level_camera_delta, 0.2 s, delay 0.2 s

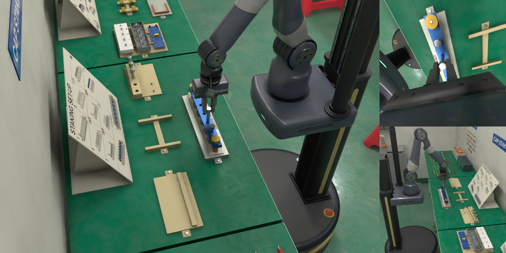R 62 999 1078, -1 100 -1, -97 -1 -25, 18. Base. Camera 1925, 0 71 71, 100 0 0

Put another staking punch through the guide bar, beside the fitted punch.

R500526500500500500482 B500500500
